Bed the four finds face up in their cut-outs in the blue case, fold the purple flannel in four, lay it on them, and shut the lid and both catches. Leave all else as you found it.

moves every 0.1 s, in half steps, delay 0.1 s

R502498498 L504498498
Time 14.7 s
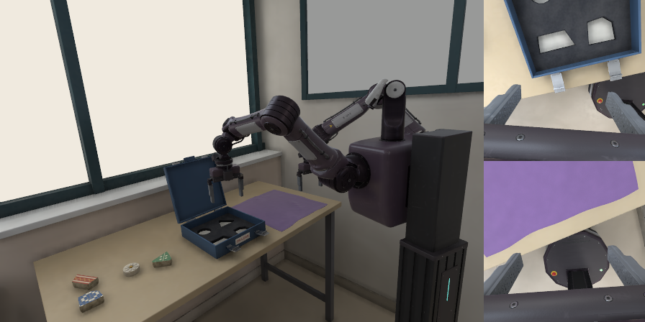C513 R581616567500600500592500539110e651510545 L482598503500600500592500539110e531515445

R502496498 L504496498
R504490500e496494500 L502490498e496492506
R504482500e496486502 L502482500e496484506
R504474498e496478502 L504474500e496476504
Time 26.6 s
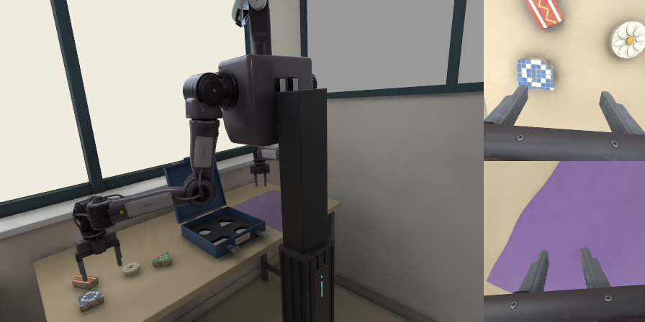C513 R519629626500600501600500491041e556567543 L379631442500600500576500565093e467568452

L506496502 B516523511
B511517508
B507510504
hold
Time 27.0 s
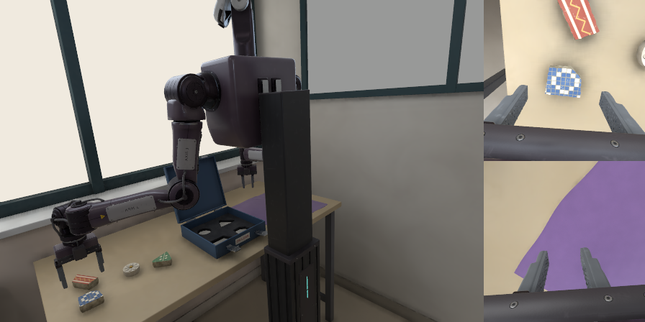C513 R503629624500600500600500494041e540567543 L369631437500600500574500567093e455568449

hold
L508524500500500500495
L510552499500502500492
L510566497
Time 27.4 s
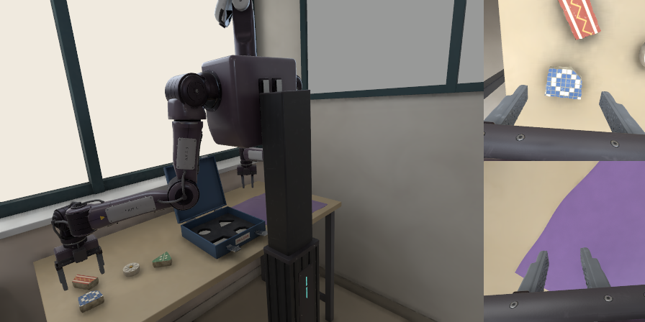C513 R504629624499600500600501494041e539567543 L370634437500600500574500567093e454568447

L508562498
L506552498
L504540500
L504520500
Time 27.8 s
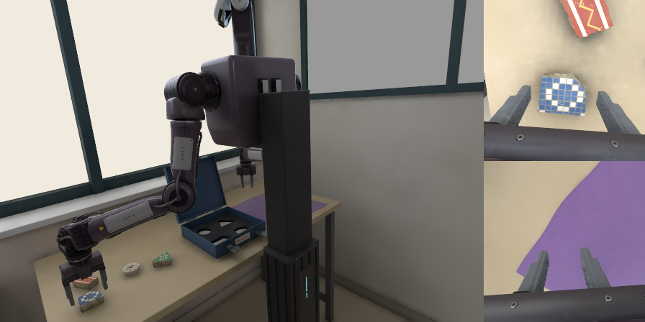C513 R503629624500600501600500494041e539567543 L371648436501600500575499567085e454567439

L504504500500502502500
hold
hold
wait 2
L500498502
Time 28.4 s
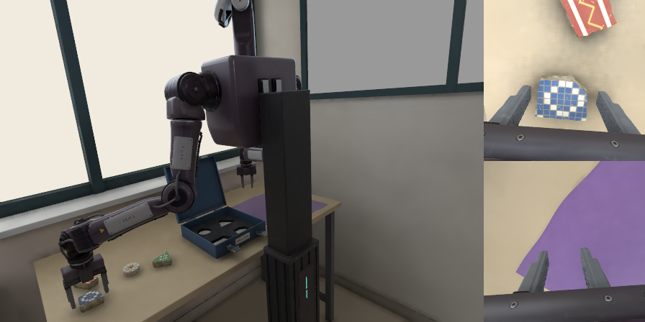C513 R503629624500600500600500494041e539567543 L371649436500600500575500566085e454567438

hold
L500498500
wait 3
L502498500500500500464
hold
hold
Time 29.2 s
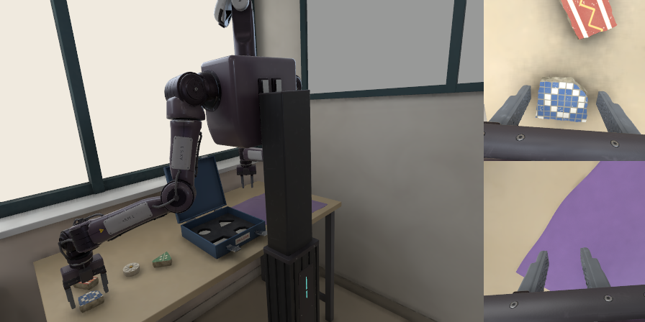C513 R503629624500600500600500494041e539567543 L371649437500600500575500566085e453567438

hold
hold
hold
hold
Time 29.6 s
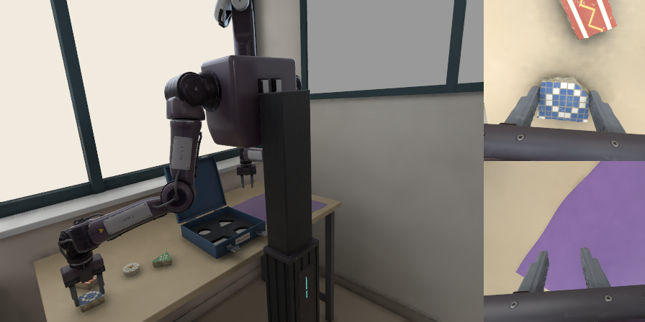C513 R503629624500600500600500494041e539567543 L371649437500600500575500566062e453567438

hold
L502480500
L502450500
L509426509
L522412527
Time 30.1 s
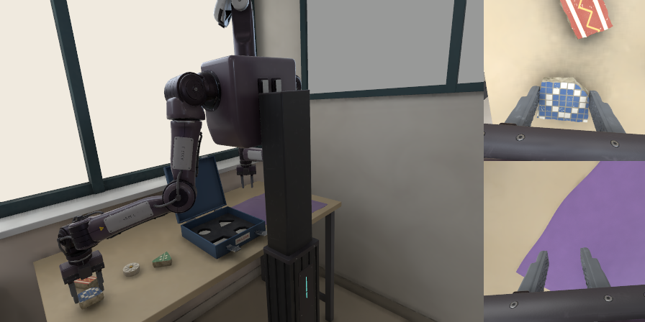C513 R503629624500600501600500494041e539567543 L370645437500600500575500566062e455567440

L539424548
L556456569
L565482584
L570494588
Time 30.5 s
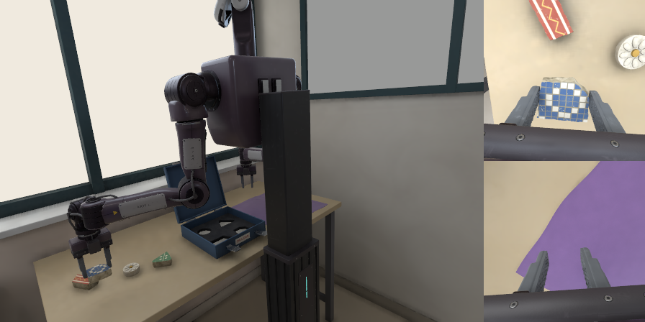C513 R503629624500600500600500494041e539567543 L378630447499600500575500566062e463569452

L569498586
L567500586
L569500586
L573498582
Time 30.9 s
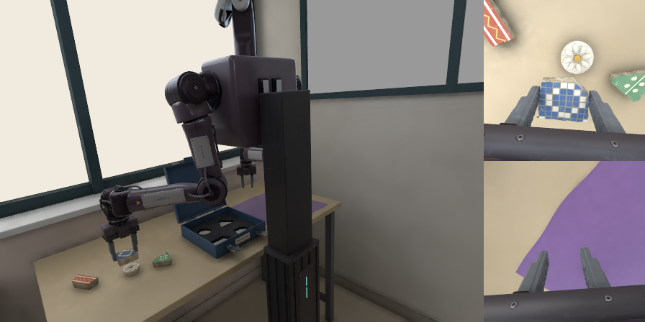C513 R503629624500600500600500494041e539567543 L393629466500600500575501566062e478568452

L579498575
L583498571
L586498565
L590500561
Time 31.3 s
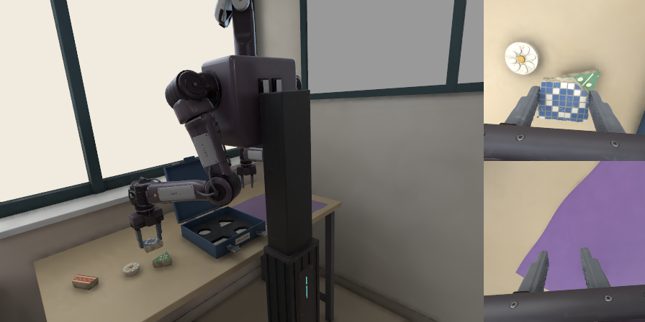C513 R503629624500600500600500494041e539567543 L410629484500600500575501566062e486565442

L594500556
L593498552
L593498552
L595500552
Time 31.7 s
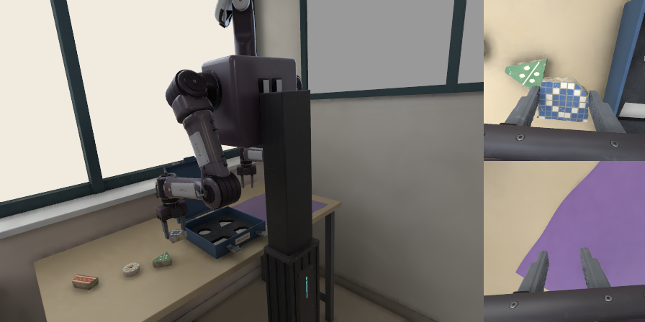C513 R503629624500600500600500494041e539567543 L431629497500600500575500566062e484562427

L595500552
L596500554
L596500554
L593498552
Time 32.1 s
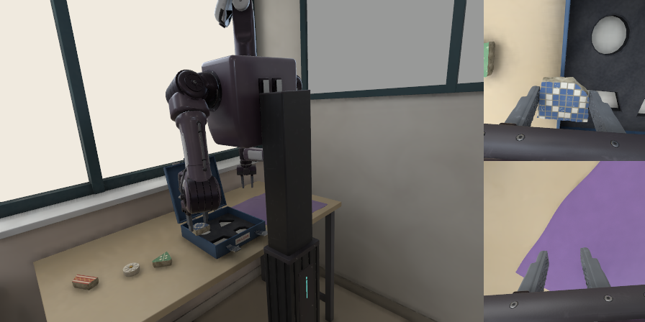C513 R503629624500600500600500494041e539567543 L452629509500600500575500566062e471562422

L593498552
L593498552
L593498552
L591498552
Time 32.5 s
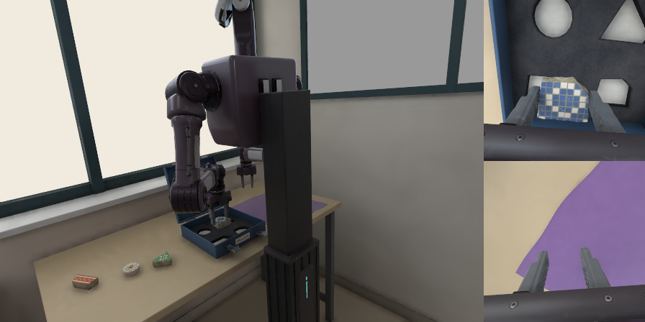C513 R503629625500600500600500494041e539567543 L473630521499600500575501566062e461566432

L583496545
L564496534
L539498522
L516498507
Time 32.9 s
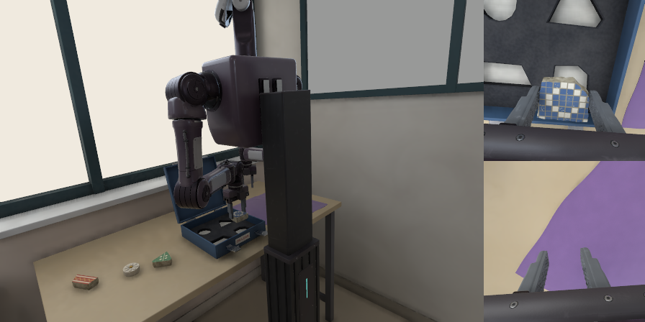C513 R504630625500600500600500494041e539567543 L491629531499600500575501566062e462569446

hold
hold
hold
hold
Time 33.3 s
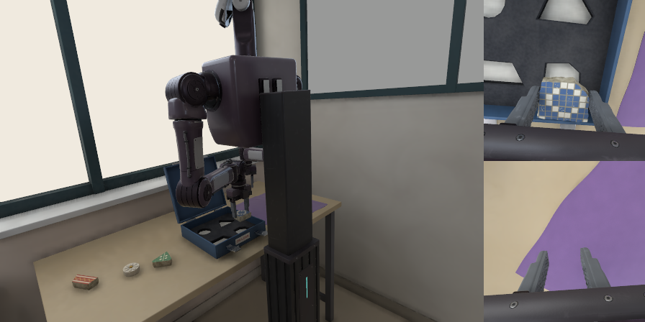C513 R503629624500600500600500494041e539567543 L493629532500600500575500566062e462569448

hold
L500500496
hold
hold
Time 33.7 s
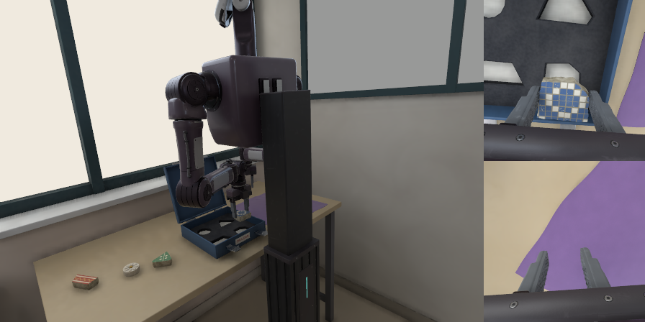C513 R504630625500600500600500494041e539567543 L493630532500600500575500566062e462569448

hold
L498522496
L496546494500498500500
L496550496
L498540496
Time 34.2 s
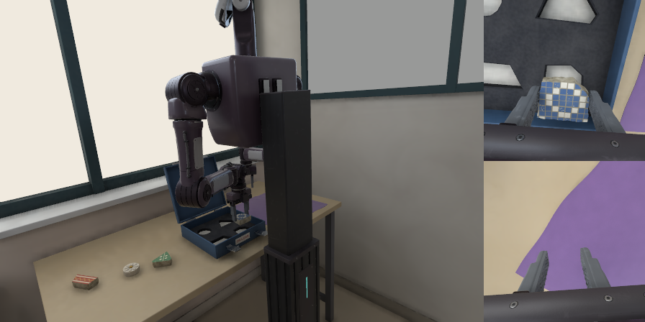C513 R503629625500600500600501494041e539567543 L493635532500600500575500566062e462569448

L500532496
L500526496
L500524498
L500522498
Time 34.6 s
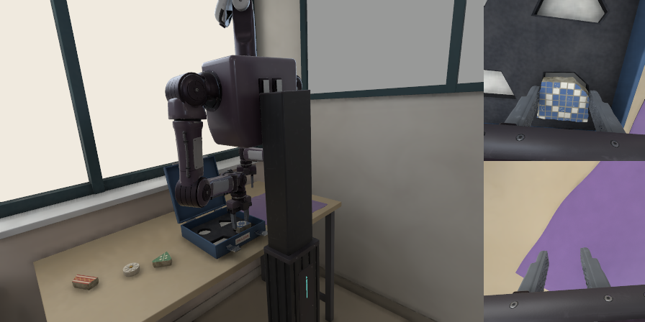C513 R503629625500600500600500494041e539567543 L492643531500600500575500567062e461569449

L500512498e496500508
L500502498e496500506
Le500500502
hold
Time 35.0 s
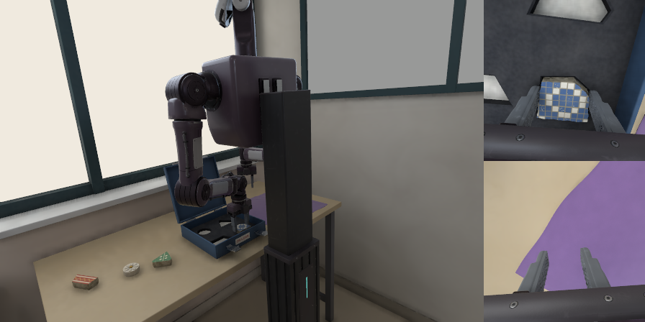C513 R504629625500600500600500494041e539567543 L492646532500600500575500567062e461569450

hold
hold
L500500498500500500515
hold
L500498498
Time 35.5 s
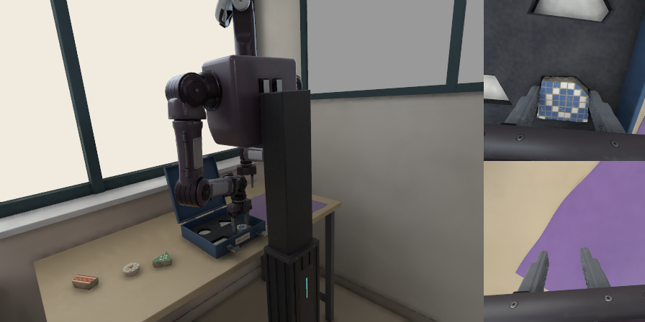C513 R503629625500600500600500494041e539567543 L492647532500600500575500567062e461569450

hold
hold
hold
L500484496
L500454496
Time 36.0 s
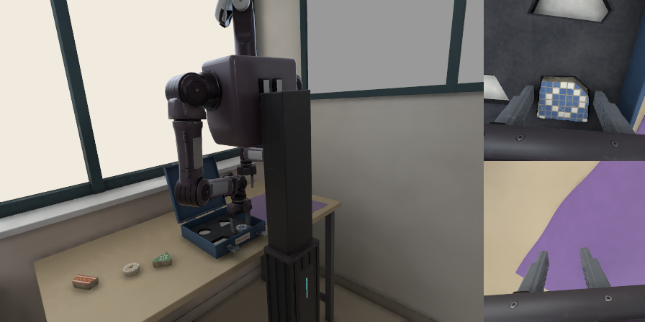C513 R503629625500600500600500494041e539567543 L492646532500600500575500567077e461569450

L487432491
L465426480
L440442464
L419472453
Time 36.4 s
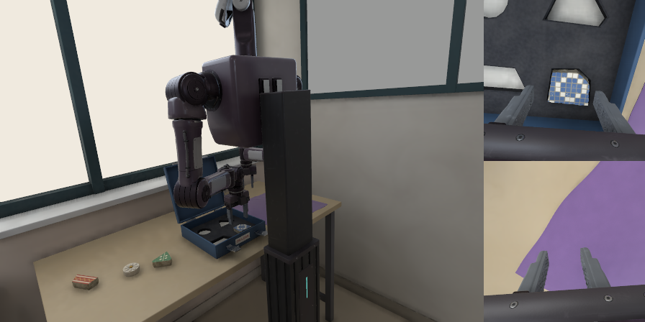C513 R504630625499600500600501494041e539567543 L489634530500600500575500567077e461568444

L408496446500500500503
L406502446
L406502446498500500504
L407504448
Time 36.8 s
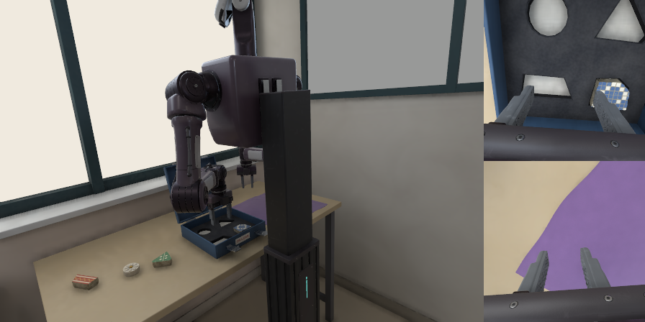C513 R503629624500600500600500494041e539567543 L470630519501600500575499566080e463565430

L409504449500500502500
L409504448
L407502448
L407502448500500500503
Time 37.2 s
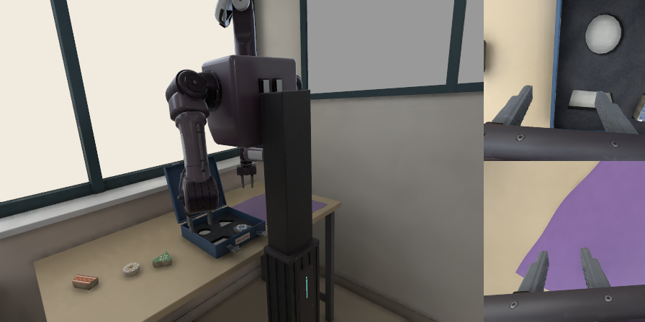C513 R503629624500600500600500494041e539567543 L449631508500600500575500566081e473562423

L409502448
L408504446
L407504448498498502500
L407502448
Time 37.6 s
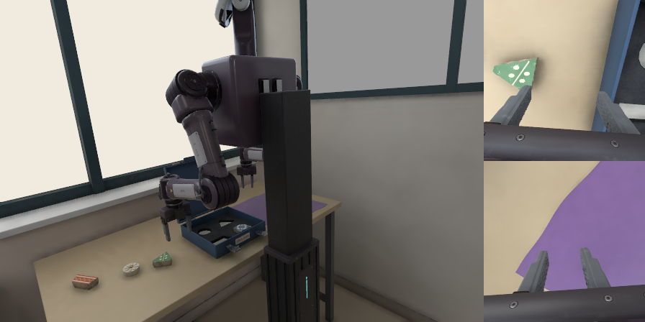C513 R503629624500600500600500494041e539567543 L428632496501600500575499566084e485562429

L407502448
L409502448500500502503e467520554
L411502449e453518549
L411500449
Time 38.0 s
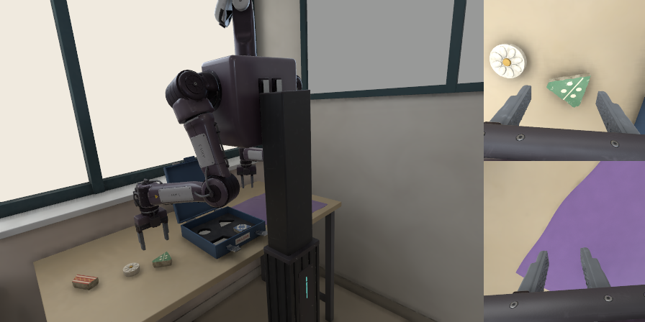C513 R503629625500600500600500494041e539567543 L408633485500600500575500567084e482566442

L421500455
L440500464
L463500478
L485498491
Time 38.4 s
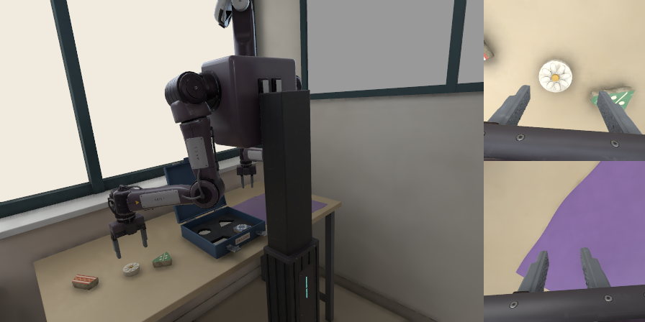C513 R503629624500600500600500494041e539567543 L391633475500600500575500567087e472569449

hold
L502498498
hold
L502512498500500500496
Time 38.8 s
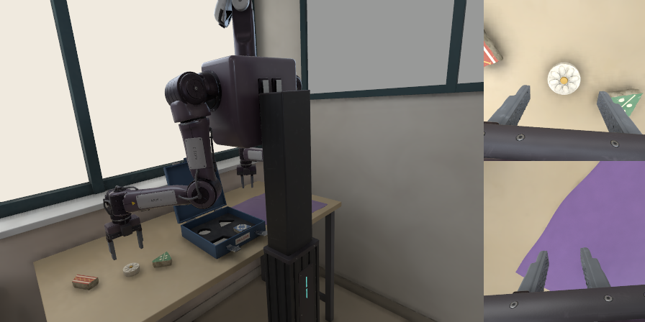C513 R503629624500600500600500494041e539567543 L389633474500600500574500567087e470569449

L504536498
L506550496502500500493
L504552496
L502546498
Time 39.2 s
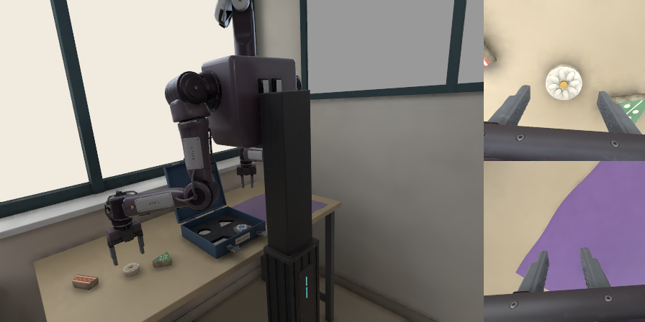C513 R503629624500600500600500494041e539567543 L389640474500600500574500567081e469569444

L502538498
L502526498
hold
L502500500
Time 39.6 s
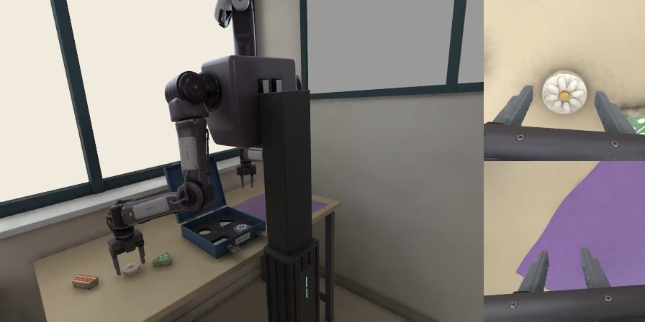C513 R503629624500600500600500494041e539567543 L389649473500600500574500567080e465568439

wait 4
L502498500
hold
hold
L502498500
hold
L502498500500500500464
hold
hold
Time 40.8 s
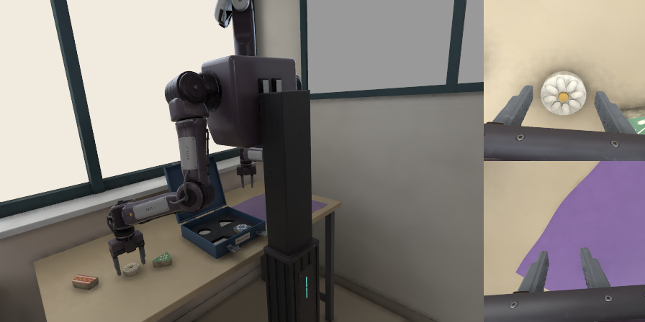C513 R503629624500600500600500494041e539567543 L389649474500600500574500567080e465568439

hold
hold
hold
L502494498
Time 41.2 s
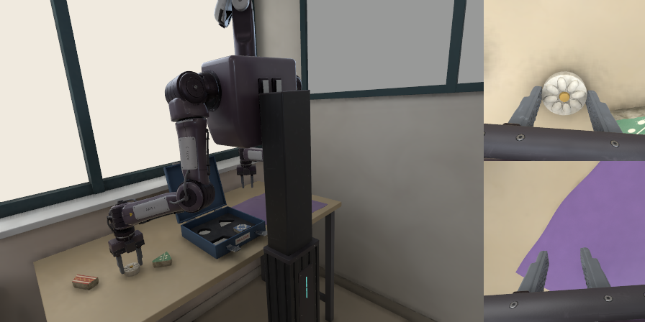C513 R503629624500600500600500494041e539567543 L389649474500600500574500567057e465568439

L502466500
L504436502
L519418515
L536416532
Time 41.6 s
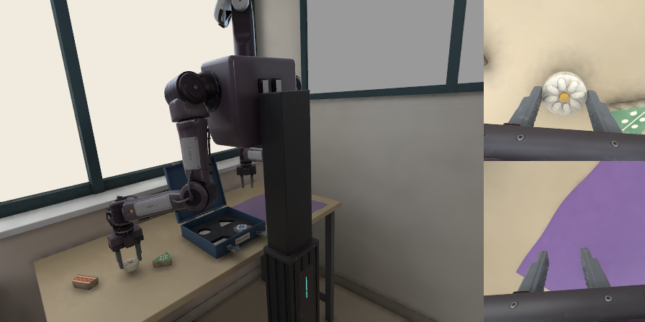C513 R503629624500600500600500494041e539567543 L389642474500600501574500567056e469568442

L555442553
L572472568
L579490573
L579498575
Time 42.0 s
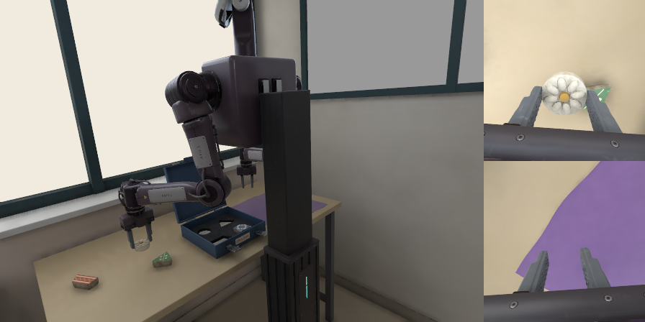C513 R503629625500600500600500494041e539567543 L401629485500600500574500567056e479568448

L579500577
L579500577
L581500577
L581498577
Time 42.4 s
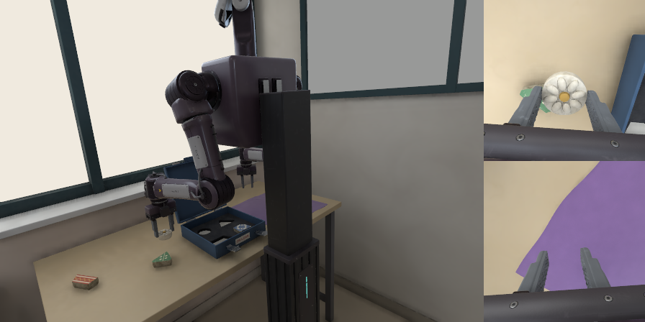C513 R503629624500600500600500494041e539567543 L418629502500600500574500567056e479566439

L581498575
L581498575
L579498575
L575498572
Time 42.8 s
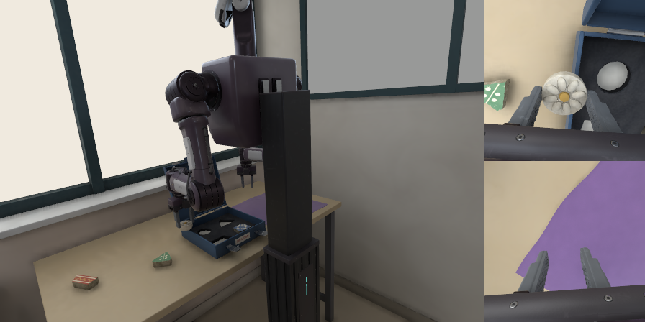C513 R503629625500600500600500494041e539567543 L436629519500600500574500567056e472567438

L560498556
L545498541
L525498520
hold
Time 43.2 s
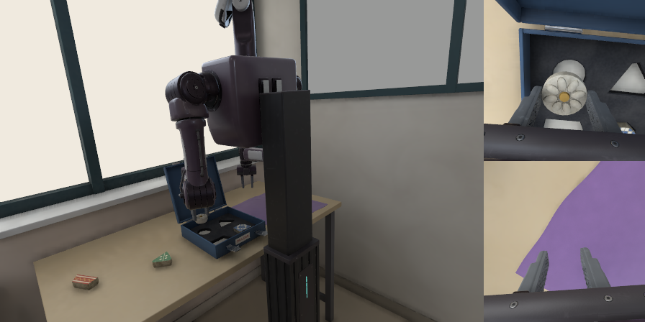C513 R503629625500600500600500494041e539567543 L450629532500600500574500567056e466569444

hold
hold
hold
L498498498
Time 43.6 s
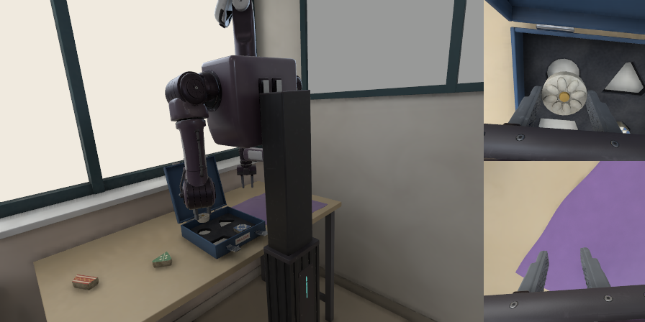C513 R503629624500600500600500494041e539567543 L451629533500600500574500567056e466569445

hold
hold
hold
L498524496
L498548496
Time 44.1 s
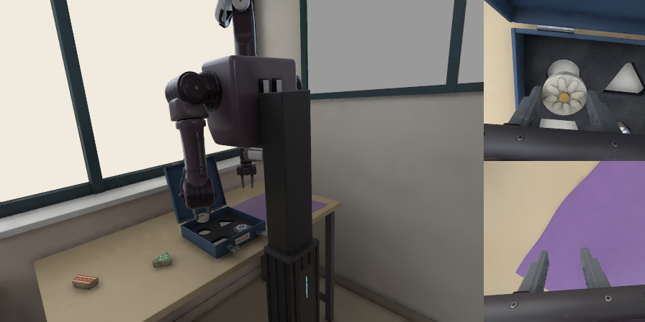C513 R503629625500600500600500494041e539567543 L450629533500600500574500567056e466569445

L500550498500500500500
L500542498
L498532496500500500500
L502526496
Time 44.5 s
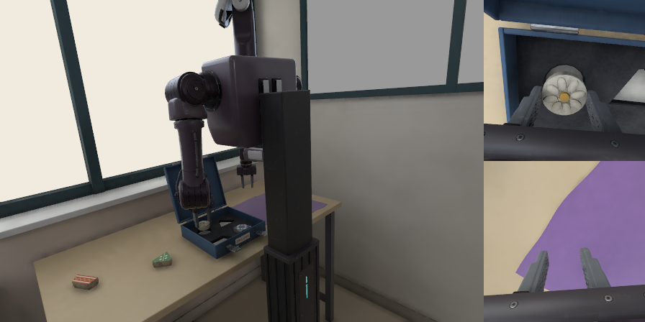C513 R503629625500600500600500494041e539567543 L450640533500600500574500567056e463569446

L502524498
L500524498e485500511
L500514498
hold
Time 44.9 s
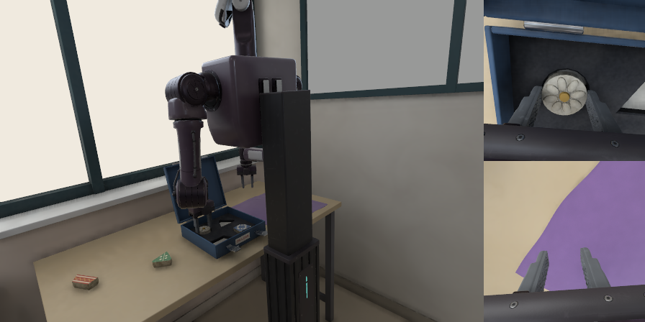C513 R503629624500600500600500494041e539567543 L450646533500600500574500567056e460569447

hold
L500500498500500500515
hold
hold
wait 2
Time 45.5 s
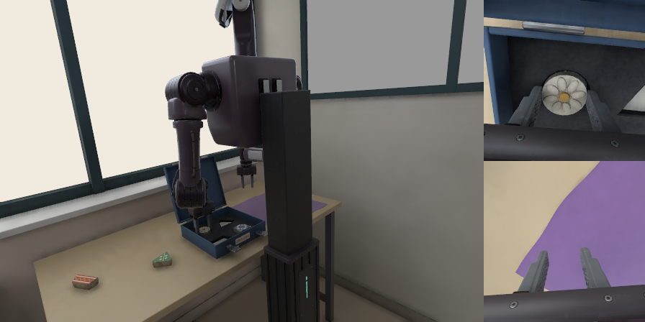C513 R503629624500600500600500494041e539567543 L450646533500600500574500567058e460569447

hold
L502494498
L502468498
L496440494
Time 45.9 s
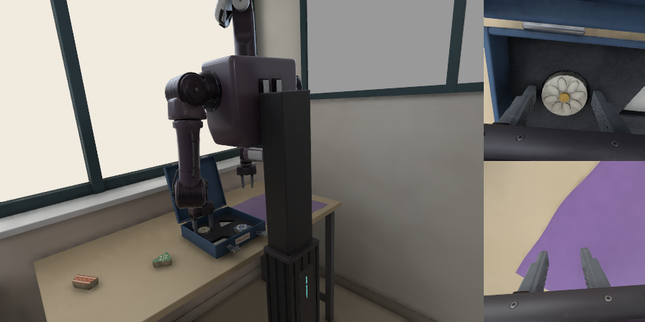C513 R503629625500600500600500494041e539567543 L450646533500600500574500567071e460569447

L477428479500496500500
L456432461500492500500
L436458440500490500500
L421484429500488500500
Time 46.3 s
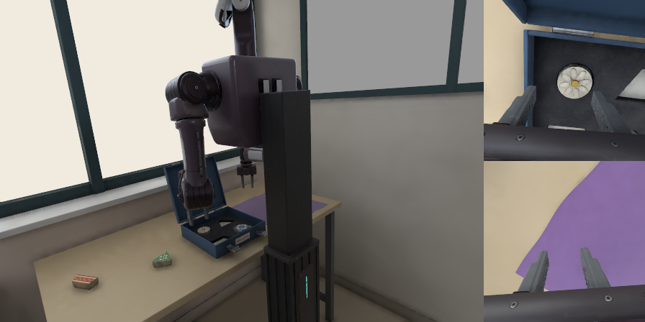C513 R504629625500600500600500494041e539567543 L445632529500600500572500569071e467568443

L415498425498486500500
L417500427498486500500
L417500429500488500500
L417500429500488500500
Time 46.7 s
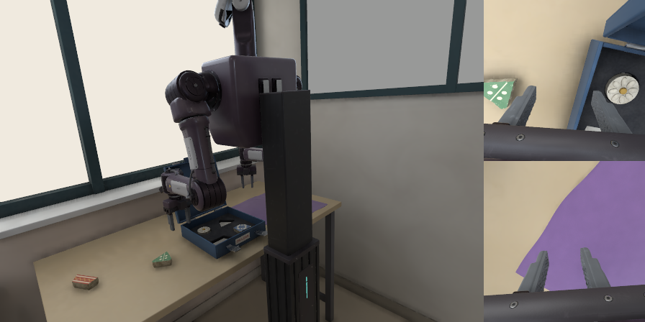C513 R503629624500600500600500494041e539567543 L427630513501600500565500576071e475567439

L417500429500486502500
L415500429500486502500
L414502431498486500500
L414504433498488500500
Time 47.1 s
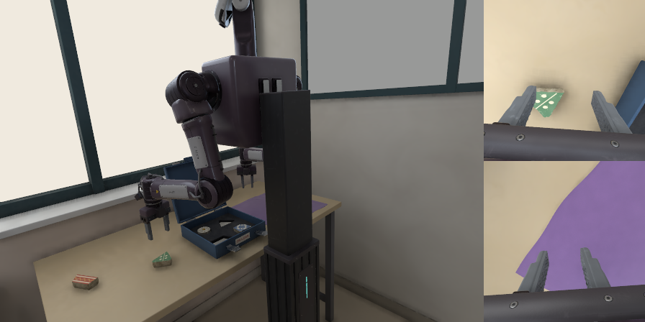C513 R503629624500600500600500494041e539567543 L408630497500600500557499582071e478567445

L412504435500488502500
L412504437500486502500
L412504437498486502500
L410504437498488502500
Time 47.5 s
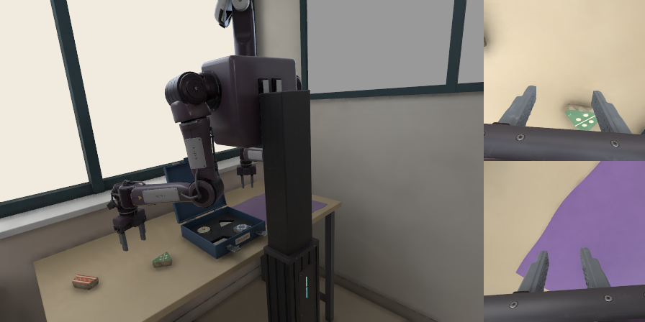C513 R503629624500600500600500494041e539567543 L389631483501600500549499587071e470569451

L410504439500488500500
L410504439500486500497
L412504441500486502500
L418502443500488502500
